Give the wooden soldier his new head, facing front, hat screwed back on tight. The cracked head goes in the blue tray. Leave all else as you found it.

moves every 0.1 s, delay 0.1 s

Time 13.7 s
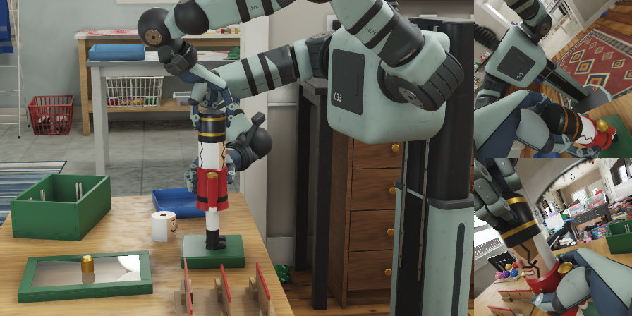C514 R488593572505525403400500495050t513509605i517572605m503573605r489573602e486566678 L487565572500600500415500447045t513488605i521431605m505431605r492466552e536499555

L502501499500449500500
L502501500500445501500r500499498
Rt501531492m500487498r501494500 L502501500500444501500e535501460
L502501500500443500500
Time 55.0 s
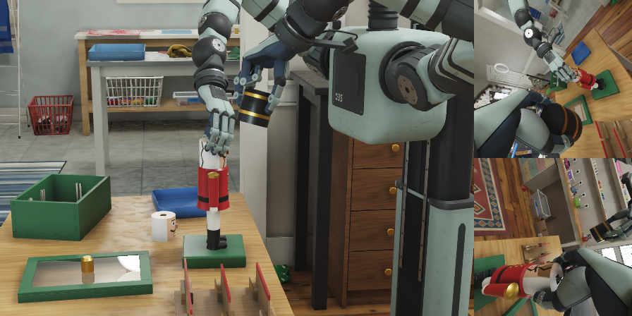C514 R487578573474594480545494411043t513514604i518569605m503569605r490564602e500500665 L506548528475596485565505424045t513489604i520431605m505432605r492464546e596520507

R501495500
R501489501 Lt502479496i498511499
R501484501
R502479501
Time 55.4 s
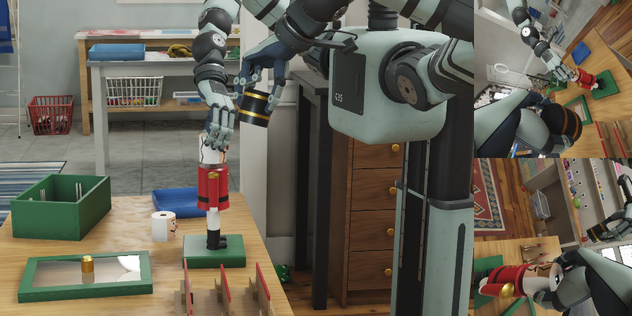C514 R487575573474594480545494411043t513513604i518569605m503569605r490563602e500499666 L506549528475596485565505424045t513489604i520431605m505432605r492464546e596520507

R502477501
R501475501
R501476501
R500477505e504494508
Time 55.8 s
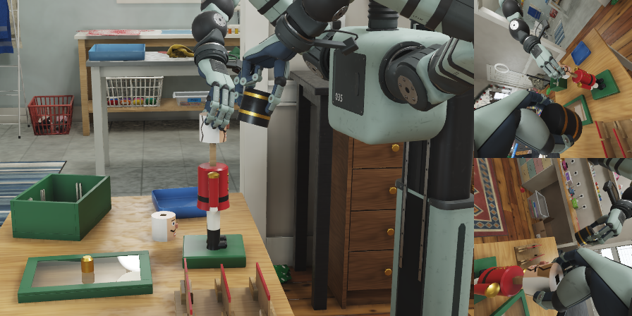C514 R487564573474594480545494411043t513513604i518569605m503569605r490563602e504494668 L506548528475596485565505424045t513489604i519431605m505432605r492464546e596520507

R498478510500501500500e503494513
R495479521500502500500e505493521
R493483531500503500500e506494529
R490492539500505500500e504497535
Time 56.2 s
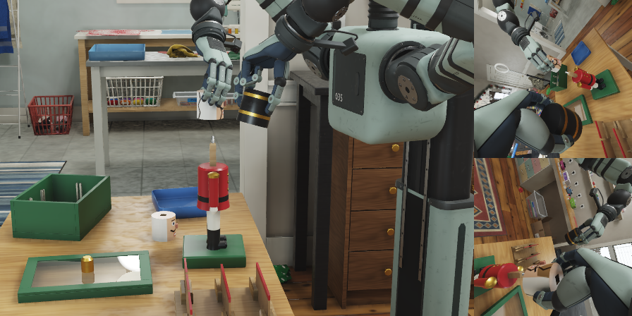C514 R486556578473594481544494410043t513513604i518569605m503569605r490563602e506491674 L506549528475596485565505424045t513489604i519431605m505432605r492464546e596520507

R489503543500505500500
R488517543500505500500
R488529540500505500500
R489537537500504500500 Lt500479496m501510498
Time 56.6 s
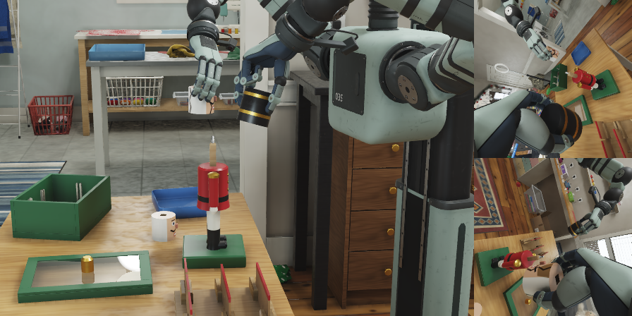C514 R481558598472594483536494407043t513513604i518569605m503569605r490563602e508491690 L507548528475596485565505424045t513489604i519431605m505432605r492464546e596520507

R490541536500504500500
R491542536501504500500
R491541536501504500500
R490540537500505500500
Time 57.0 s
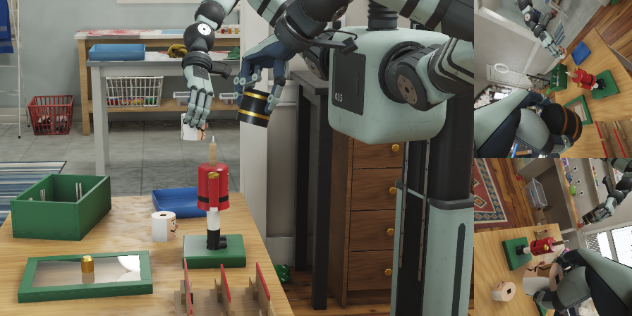C514 R476576614471594485530494405043t513513604i518569605m503569605r490563602e505498702 L506548528475596485565505424045t512489604i520431605m506431605r492464546e596520507

R489539538500505500500
R489537539500505500500e497526527
R489534540500505500500
R490529538500504500500
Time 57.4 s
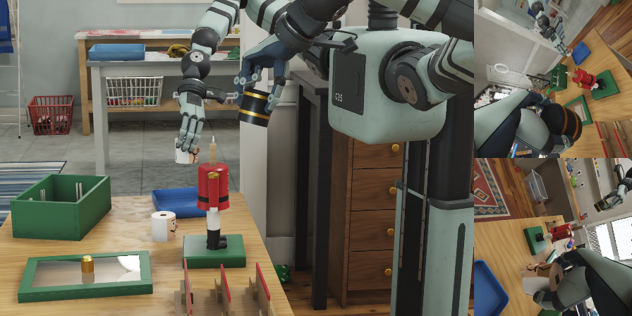C514 R472590629470594486524493403043t513513604i518569605m503569605r490563602e504508713 L506548528475596485565505424045t512489604i520431605m506431605r492464546e596520507

R492522532501503500500
R494515523501503500500
R497509514
R499505506500501500500
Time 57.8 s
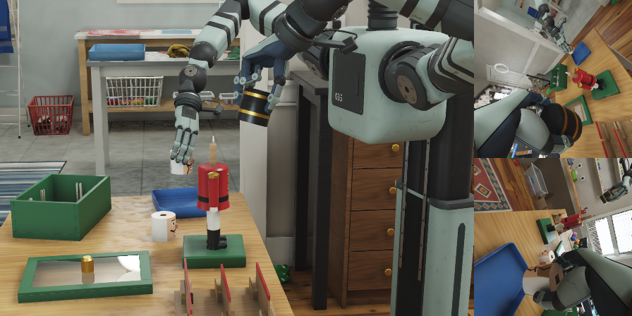C514 R468601644470595488519493402043t513513604i518569605m503569605r490563602e506516722 L506548528475596485565505424045t512489604i520431605m506431605r492464546e596520507

hold
hold
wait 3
R502499499
hold
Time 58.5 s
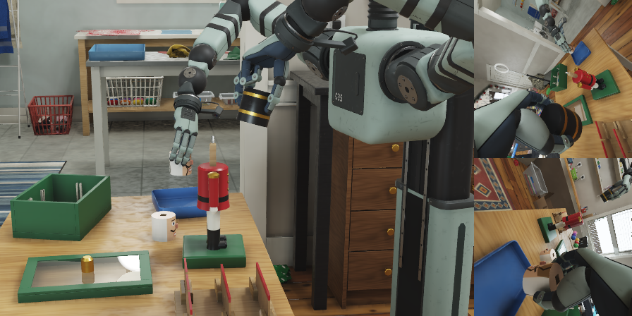C514 R468602645470595488518493402043t513513604i518569605m503569605r490563602e506517723 L506548528475596485565505424045t512489604i520431605m506431605r492464546e596520507

hold
hold
R501504500
R500509501500501500500
R498516504500502500500
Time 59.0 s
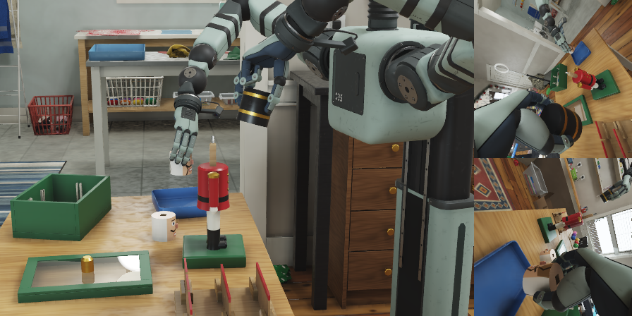C514 R468601645470595488518493402043t513513604i518569605m503569605r490563602e506517723 L506548528475596485565505424045t512489604i520431605m506431605r492464546e596520507

R497523506500503500500
R497528506500504499500
R497530506500504499500
R498527505500503500500 Lt502479497m500510498
